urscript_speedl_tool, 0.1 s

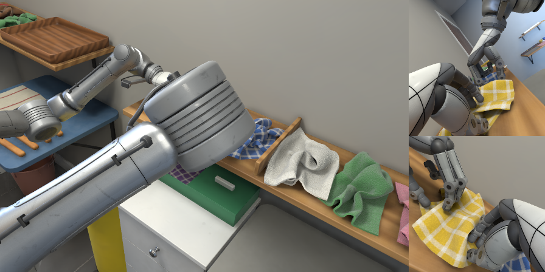R 48 538 734, 10 99 12, 63 -16 76, 10, tips 16 38 134, 26 64 136, 7 64 136, -11 43 71. L -15 529 822, 51 80 -31, -68 60 41, 27, tips 15 -30 134, 25 -73 136, 7 -72 135, -11 -43 71. Base. Camera 1637, 4 60 80, 100 -7 0

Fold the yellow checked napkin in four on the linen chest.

speedl(in_tool([0.000, 0.000, 0.000, 0.00, 0.00, 0.00]), a=5) # right
rq_move(223) # right
set_thumb([0.000, 0.000, 0.000]) # right
set_index([0.000, 0.000, 0.000]) # right
set_middle([0.000, 0.000, 0.000]) # right
set_ring([0.000, 0.000, 0.000]) # right
speedl(in_tool([0.005, 0.023, -0.016, -0.05, -0.05, -0.05]), a=5) # left
rq_move(186) # left
set_thumb([0.000, 0.000, 0.000]) # left
set_index([0.000, 0.000, 0.000]) # left
set_middle([0.000, 0.000, 0.000]) # left
set_ring([0.000, 0.000, 0.000]) # left
set_base([0.000, 0.000, 0.00])
